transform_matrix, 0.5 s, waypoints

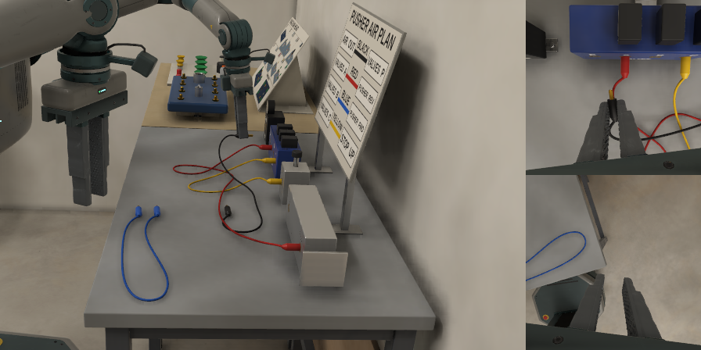R 439 -434 229, 0 0 -100, -29 -96 0, 28. L 591 333 79, 12 3 -99, 30 -95 1, 13. Base. Camera 711 -1226 604, -3 92 -38, 100 7 7
right matrix: 0.956 -0.292 0.002 0.439 -0.292 -0.956 -0.001 -0.434 0.002 0.000 -1.000 0.229; gripper: 0.028
left matrix: 0.945 0.301 0.124 0.591 0.300 -0.953 0.027 0.333 0.126 0.011 -0.992 0.079; gripper: 0.013
base: 0.000 0.000 0.000

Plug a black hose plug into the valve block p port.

right matrix: 0.956 -0.292 0.002 0.440 -0.292 -0.956 -0.001 -0.434 0.002 0.001 -1.000 0.228
left matrix: 0.980 0.153 0.126 0.619 0.153 -0.988 0.015 0.376 0.127 0.005 -0.992 0.052; gripper: 0.000
